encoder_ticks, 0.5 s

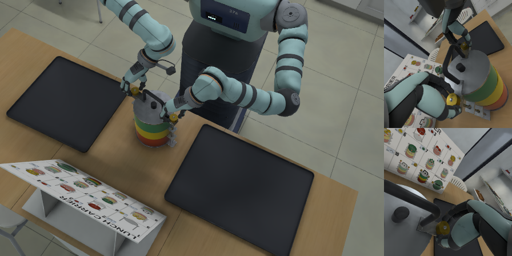R joints 123 58 -95 112 -141 113 -99, 549 -149 184, 0 0 -100, 78 -63 0, 26, tips 12 20 104, 21 59 106, 6 59 105. L joints 85 36 -38 92 99 -99 38, 587 9 185, 0 0 -100, -57 82 0, 26, tips 14 -21 105, 20 -58 105, 5 -60 106. Torso joints 135. Base. Camera 1118 222 1125, -48 -13 -87, -40 91 8
3452,2712,971,3328,445,3332,921,26,12,20,104,21,59,106,6,59,105,3010,2456,1621,3097,3172,927,2484,26,14,-21,105,20,-58,105,5,-60,106,135,0,0,2048

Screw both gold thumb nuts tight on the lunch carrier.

3333,2899,1068,3405,604,2863,477,26,12,20,104,20,59,106,5,59,105,3105,2453,1465,3166,3064,725,3209,27,14,-20,105,20,-59,105,5,-59,106,137,0,0,2048
